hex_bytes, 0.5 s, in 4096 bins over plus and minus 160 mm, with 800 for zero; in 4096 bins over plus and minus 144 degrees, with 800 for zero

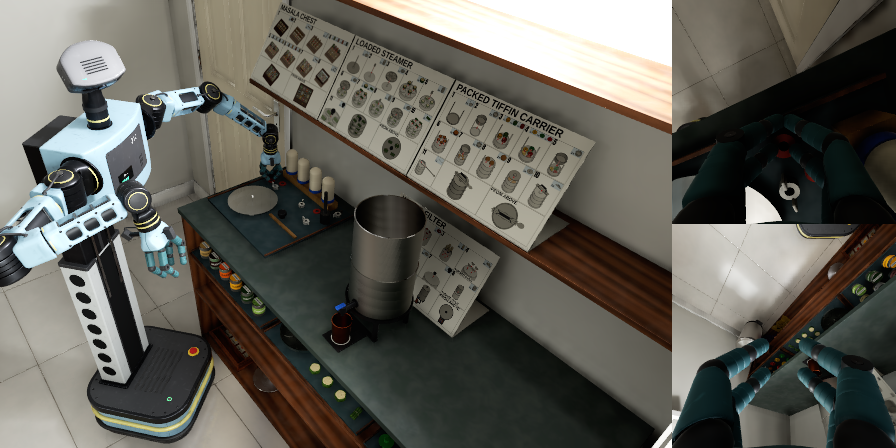R -379 959 1009, 28 96 -6, 19 0 98, 30, tips 18 -23 131, 19 23 131, -19 23 131, -19 -24 131. L -227 1286 1954, -4 99 15, 97 0 25, 0, tips 18 6 131, 19 -7 131, -19 -14 131, -19 14 131. Base. Camera 1317, 3 62 78, 100 -5 0

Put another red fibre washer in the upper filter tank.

7FE804800800800800BAD8008008008008008008008008008008008008467FD65E800800800FFF8008008008007F37FE800800800800800800800800800
